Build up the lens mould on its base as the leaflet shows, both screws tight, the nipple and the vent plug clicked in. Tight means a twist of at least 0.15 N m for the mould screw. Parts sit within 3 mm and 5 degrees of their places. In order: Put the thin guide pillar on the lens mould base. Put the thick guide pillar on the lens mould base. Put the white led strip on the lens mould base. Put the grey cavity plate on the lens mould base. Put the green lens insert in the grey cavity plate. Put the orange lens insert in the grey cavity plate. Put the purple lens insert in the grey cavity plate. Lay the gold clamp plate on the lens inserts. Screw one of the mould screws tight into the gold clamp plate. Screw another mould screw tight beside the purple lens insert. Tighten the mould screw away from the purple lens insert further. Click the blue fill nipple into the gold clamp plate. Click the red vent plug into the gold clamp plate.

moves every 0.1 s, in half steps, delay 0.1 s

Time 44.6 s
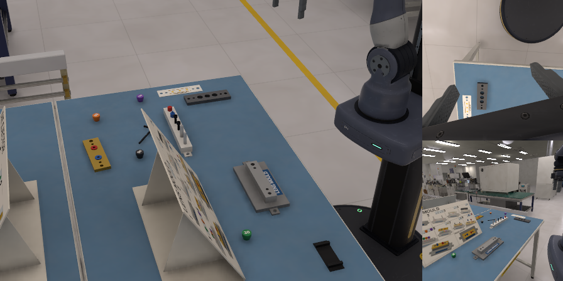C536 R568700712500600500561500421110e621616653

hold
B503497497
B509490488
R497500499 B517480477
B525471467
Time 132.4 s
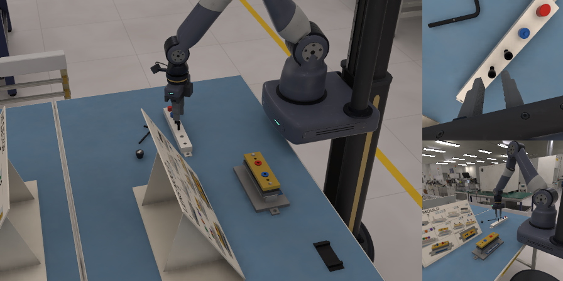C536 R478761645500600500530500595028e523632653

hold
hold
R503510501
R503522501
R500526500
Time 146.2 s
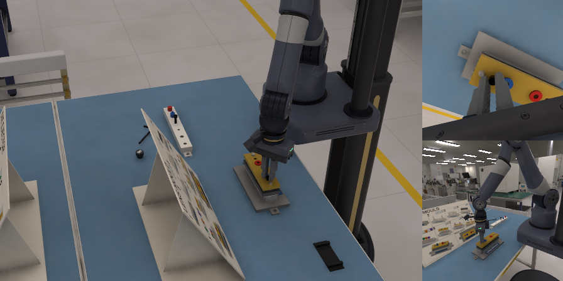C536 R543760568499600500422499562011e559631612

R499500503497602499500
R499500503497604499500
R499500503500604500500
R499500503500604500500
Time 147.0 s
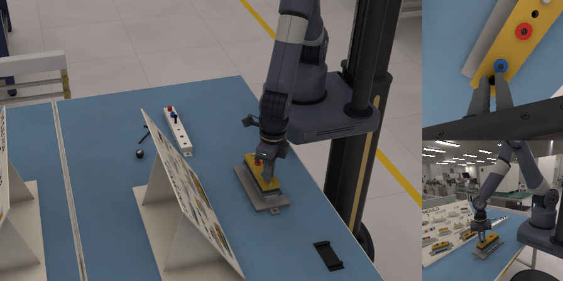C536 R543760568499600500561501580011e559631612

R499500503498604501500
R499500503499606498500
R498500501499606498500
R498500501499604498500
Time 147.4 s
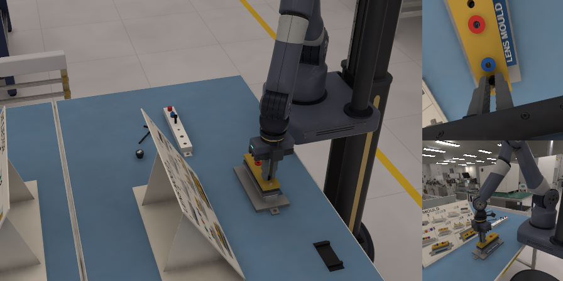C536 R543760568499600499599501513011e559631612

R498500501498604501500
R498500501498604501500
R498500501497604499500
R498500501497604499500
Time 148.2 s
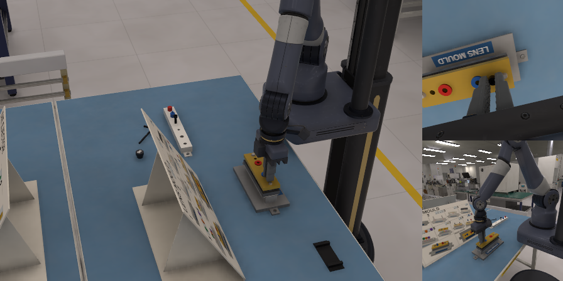C536 R544760568499600500513500401011e559631612

R497498502498604501500
R498498504498604501500
R498500504498606501500
R498500504500604500500
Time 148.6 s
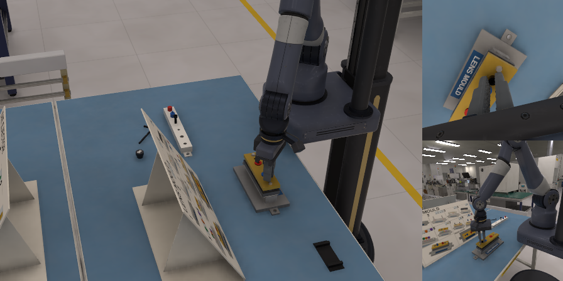C536 R544760568499600499439499421011e559631612

R498500504499604498500
R498500504498604501500
R498498504500604500500
R498498504500582500500
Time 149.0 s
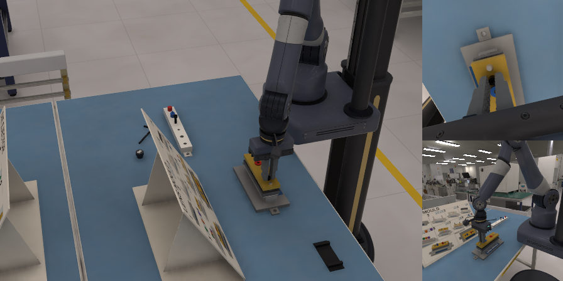C536 R543760568499600499401499487011e559631612

R499498503500540500500
hold
hold
R498498504500500500510
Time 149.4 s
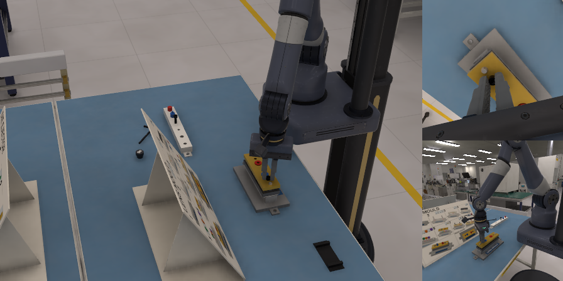C536 R543760568499600499401499515011e559631612

R498498504500500500508
hold
hold
R500500500500490500500
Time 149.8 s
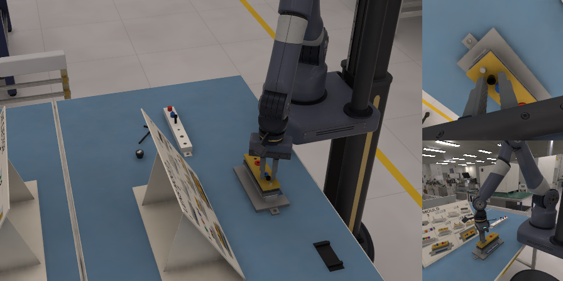C536 R543760568499600499401499515019e559631612

R500500500501454502500
R501500502501414502500
R501498502500396500500
R501498502500394500500
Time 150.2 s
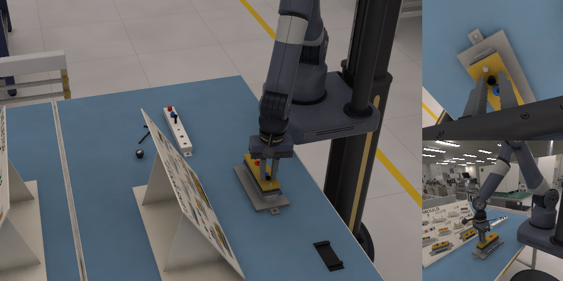C536 R543760568499600500404499471019e559631612

R499498503501392502500
R499498503501392502500
R501498502500392500500
R501500502502392499500
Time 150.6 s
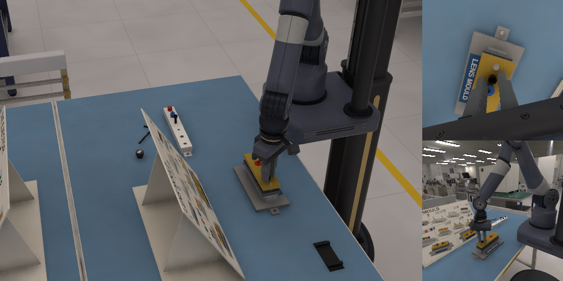C536 R543760568499600499454499411019e559631612

R498500501503392501500
R498500501501394502500
R501498502500392500500
R501498502500390500500
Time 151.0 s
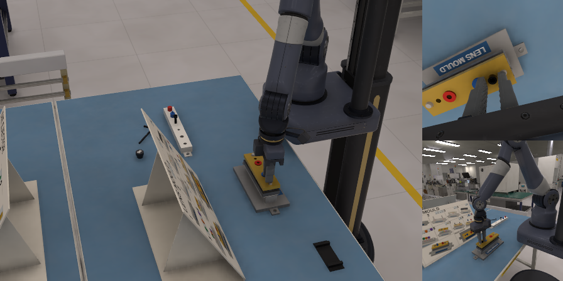C536 R543760568499600499533500406019e559631612

R499498503501392502500
R499500503501392502500
R501500502503392501500
R501498502503392501500
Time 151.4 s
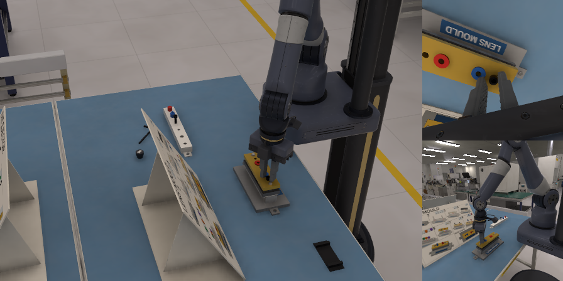C536 R543760568499600499592501460019e559631612

R500498500501392502500
R499498503500392500500
R499500503500392500500
R499500503501394502500
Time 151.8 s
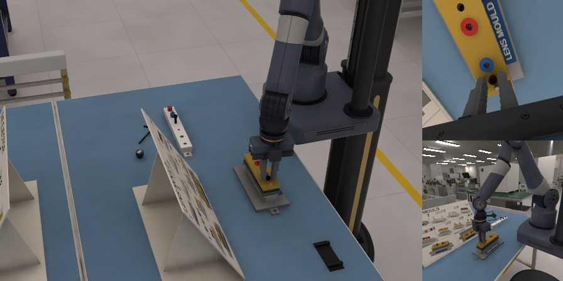C536 R543760568499600499592501539019e559631612

R501498502501394502500
R501498502503390501500
R498498501501392502500
R498500501501392502500
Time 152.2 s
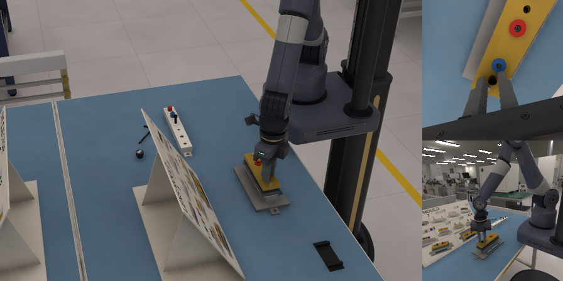C536 R543760568499600500535501594019e559631612

R499500503500392500500
R501498502502392499500
R501498502501392502500
R501498502501396502500
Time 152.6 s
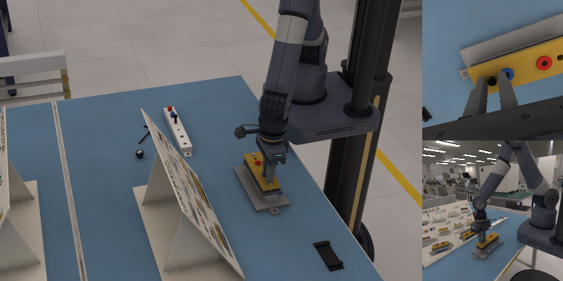C536 R543760568499600500457500590019e559631612

R499500503500414500500
R498498501500438500500
R499498503500466500500
R501498502
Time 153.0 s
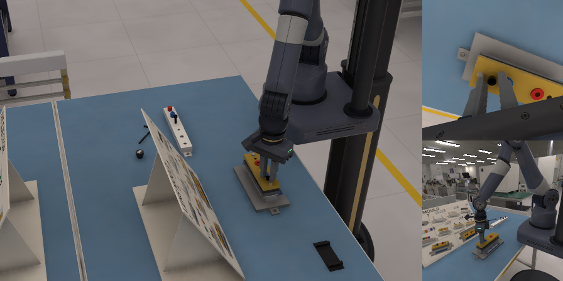C536 R543760568499600499415499552019e559631612

hold
R501500502500502500481
hold
R498500501500500500500
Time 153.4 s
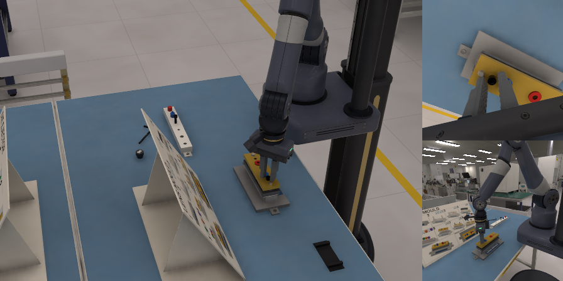C536 R543760568499600499414499551014e559631612

hold
R498498501500506500500
R498498501500544500500
R498498501498584501500
